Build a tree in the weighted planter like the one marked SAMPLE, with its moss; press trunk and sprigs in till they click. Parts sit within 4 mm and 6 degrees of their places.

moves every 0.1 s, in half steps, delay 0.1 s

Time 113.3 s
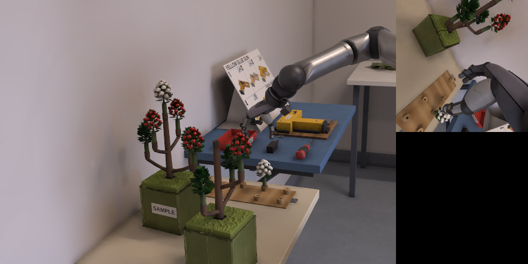C518 R540613586508598520406500535058t512504605i520575605m505575606r492534556e626553599

R522572610502530501500
R522574607502530501500
R523576603502528501500
R519578592500526500500e486522502
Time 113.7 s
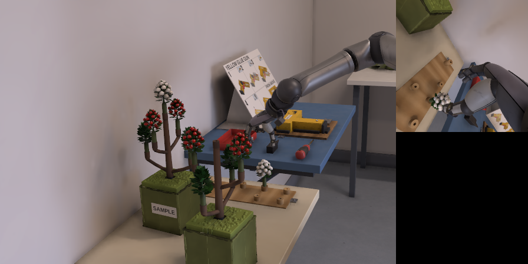C518 R544628608512598519415500553058t512504605i520575605m505575606r492534556e629558599

R515576571501524498500
R509574546500518500500
R504570521
R502568507502504501500
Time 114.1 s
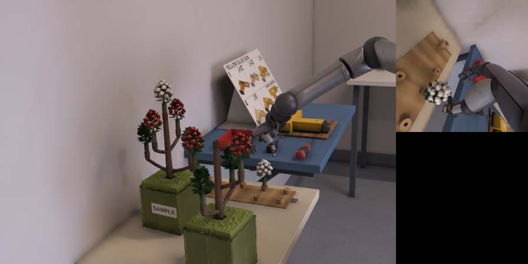C518 R547641620514598517423501563058t512504605i520575605m505575606r492534556e624561599

R501562498
R502550497
R500530497
hold
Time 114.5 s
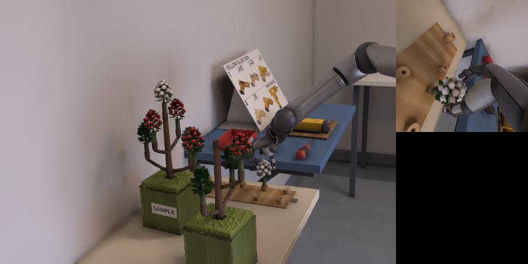C518 R547651620514597517423500564058t512504605i520575605m505575606r492534556e620563598

hold
hold
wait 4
R500496500
hold
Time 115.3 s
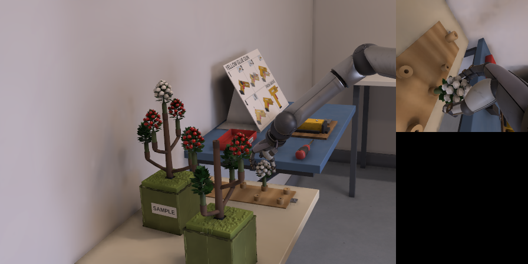C518 R547652620514597517423500564058t512504605i520575605m505575606r492534556e619564598

hold
R500498497
hold
Rt500504500i500495500m500495500
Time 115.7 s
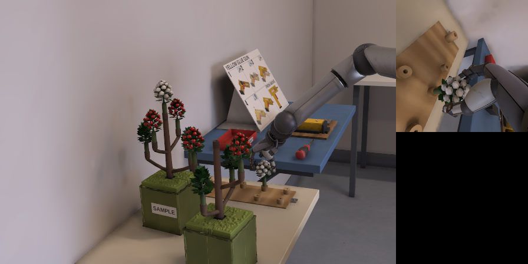C518 R547652621514597517423500564058t512504605i520575605m505575606r492534556e619564598

hold
Ri500495500m500495500
Rt500504500i500495500m500495500
Ri500495500m500495500
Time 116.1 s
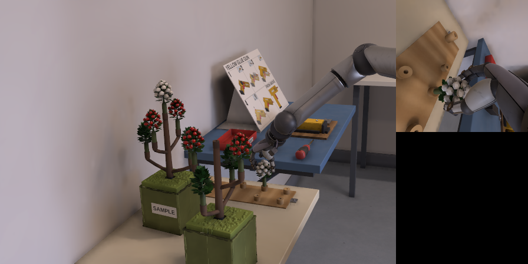C518 R547652621514597517423500564049t512508605i520570605m505570606r492534556e619564598

Rt500503500i500495500m500494500
Rt500499500i500499500m500494500
Rt500503500i500499500m500498499
Rt501513498i500495499m500496498r500500498
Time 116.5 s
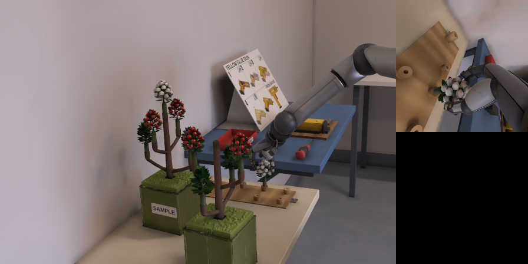C518 R547652621514597517423500564045t512508605i520566605m505565606r492534556e619564598

Rt502523496i499490498m500492497
Rt502524495i499489498m500490497r500500497
Rt501523495i499487498m500487497
Rt501523495i499486498r500500498
Rr500500498
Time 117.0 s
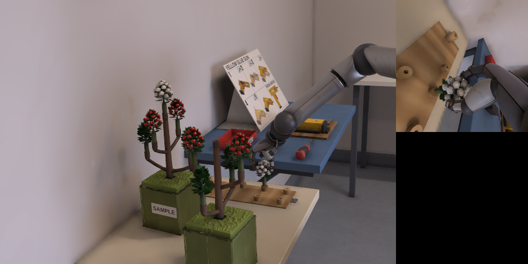C518 R547652620514597517423500564037t512513604i520564605m505563605r492534553e619564598

Rr500500498
hold
R501490498t503521495i499490498r500500498
R501468498
R500438497
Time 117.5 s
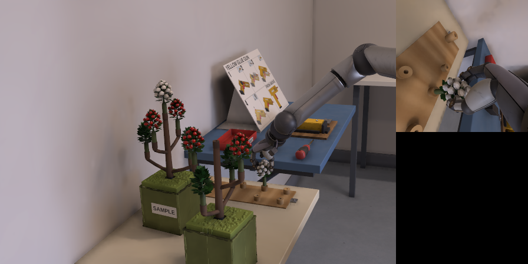C518 R547652621514597517423500564034t512515604i520562605m506561605r492534550e620563598

R498408496r500501498
R495384491500502500500
R488370486
R479366475e524474502
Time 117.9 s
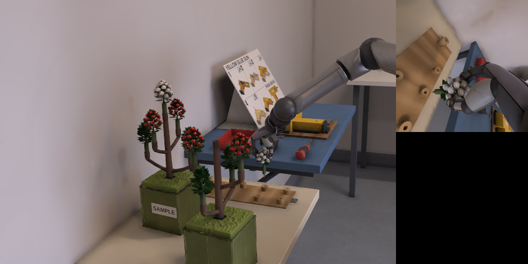C518 R546636620514598517423500564033t512515604i520562605m506561605r492535548e626558599

R469370465r499501499
R457378448500502500500
R445392431
R436408413
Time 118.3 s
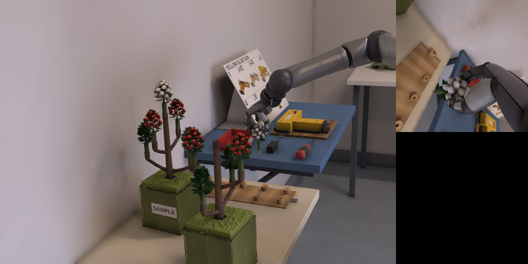C518 R541615614514598517424500565033t512516604i520562605m506561605r491536547e625553599

R432424400501502498500
R436432391
R446434385500502500500e423466472
R455432383498502499500
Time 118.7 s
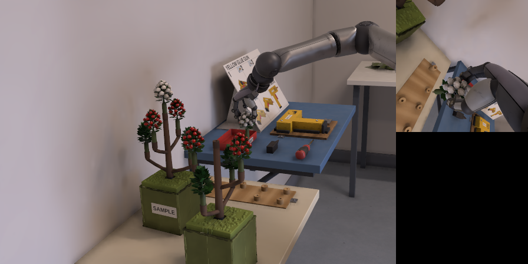C518 R530601597515597517425500566033t512516604i520562605m506561605r491536547e612546595

R465428380
R472426381500502500500
R478424377
R480426377500502500500e442458451
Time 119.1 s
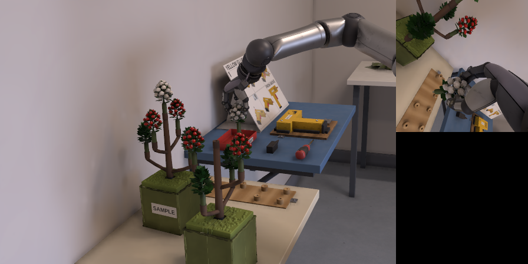C518 R524591580515597517425500566033t512516604i520562605m506561605r491536547e603541590

R480428377500502500500e440460444
R479432376e437462437
R474436375500502500500e435462428
R471442372e435464418
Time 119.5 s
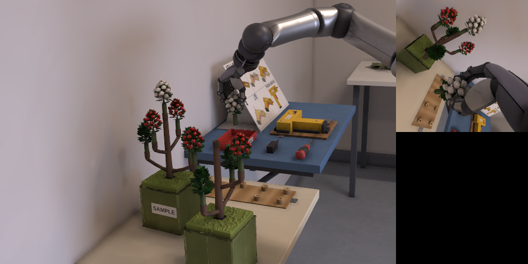C518 R520579559515597517426500567033t512516604i520562605m506561605r491536547e593533581

R468446370500502500500e438462405
R464450369500502500500e444456391
R461456366
R461464372e456466378
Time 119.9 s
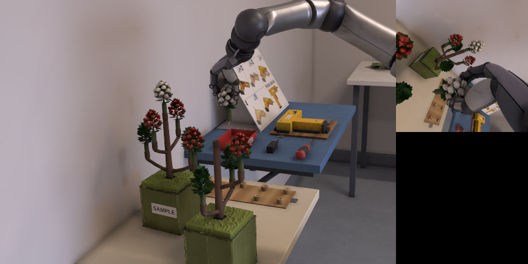C518 R515569538515597517427500568033t512516604i520562605m506561605r491536547e583527565

R463478383499502502500e464480385
R468492405e471494405
R478508434
R489518463
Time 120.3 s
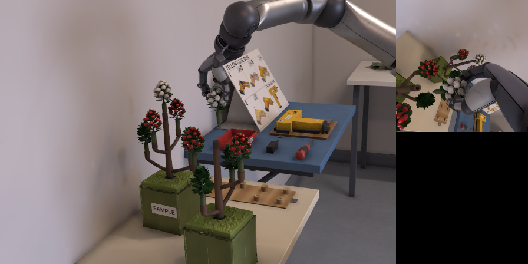C518 R509565517516597516428500569033t512516604i520562605m506561605r491536547e576522545

R496516486
R498508496
R501502498
hold
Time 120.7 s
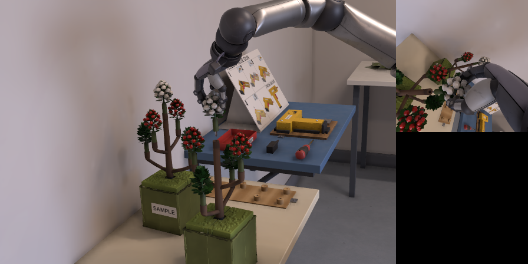C518 R507568513515598516428500569035t513514604i520562605m505562605r491536547e574524541

hold
R501502498
R500506500
R500510500
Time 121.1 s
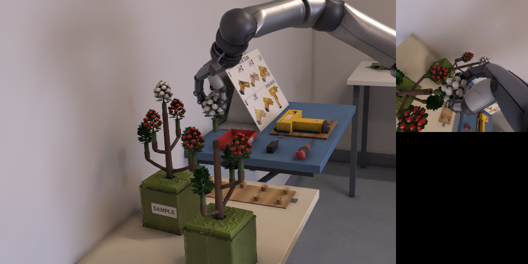C518 R507568513515598516428500569038t513513604i520563605m505562605r491536547e574524541

R501514498
R501518498
R501520498
hold
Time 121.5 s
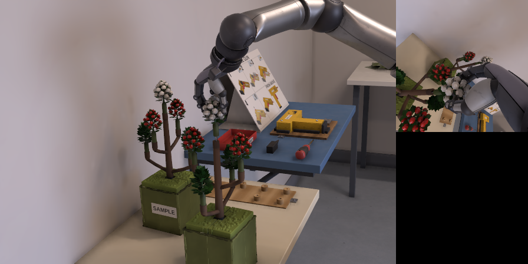C518 R507571513515598516428500569040t513511604i521564605m505563605r491536547e573525541

hold
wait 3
R503500500
R504500498
hold
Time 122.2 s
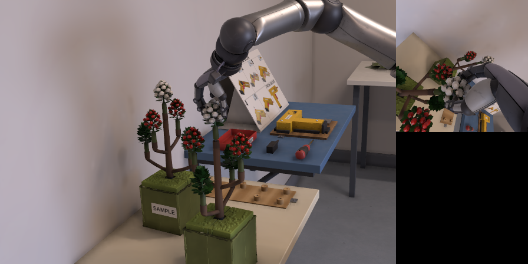C518 R507572513515598516428500569041t513511604i521565605m505563605r491536547e573525542

hold
hold
R501510498t504536490i497481496m499484495
R501520498t505543484i497477493m499480492
R503528500t505545483i497475493m499478492
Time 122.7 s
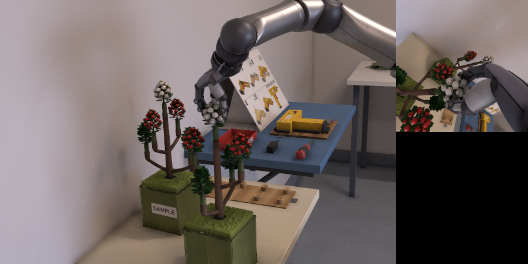C518 R507573513515598516428500569040t513511604i520565605m504563605r491536547e573525542

R502530497
R500540497e491520505
R500546497
hold
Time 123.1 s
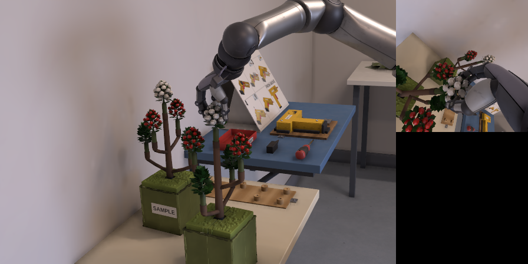C518 R507574513513598516428498570039t512512604i520564605m503563605r491536546e573526542

R500542497
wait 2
R497526498
R497512498
R497500498
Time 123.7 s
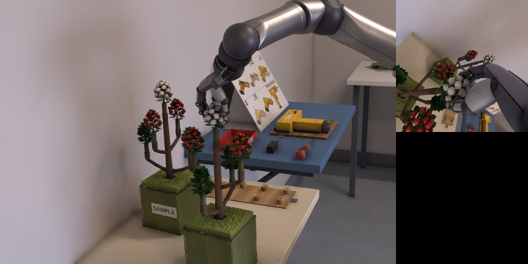C518 R507574513514598516428499569039t512512604i520564605m503562605r491536546e573526542

R500490497
R501490496
Rt505544482i498476493m502478491
R502492497
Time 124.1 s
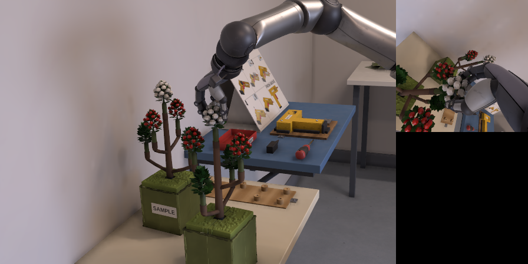C518 R507574513515598516428500569039t513511604i520565605m503562605r491536547e573526542

R502492497500500500500
hold
Rt502535489i497482496m499483494
R501496496t500513498i499494499m499494498
R502498497t500499500i500501500m500501500
Rt500498500i500502500m500502500
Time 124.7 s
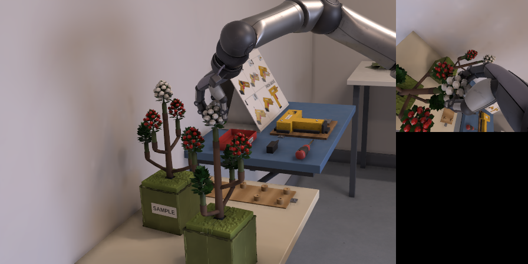C518 R507574513516597516428500570040t514511604i522565605m505563605r491536547e573525542

Rt500497500i500503500m501503500
R501500498t500496500i500504500m500503500
R501500498t499498500i499504500m500504500r500499504
Rt499501500i498501500r501498505
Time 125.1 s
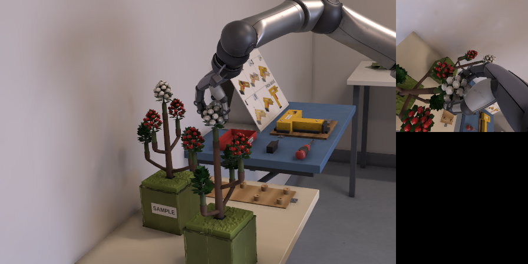C518 R507574513515598516428500569049t514507604i522569605m506567606r491536547e573525542

Rt499504500i498498500m500501500r501498507
Rm500499500
R501482498t500497500i500504500m500505500r500500504
R501454498i500505500e505488497
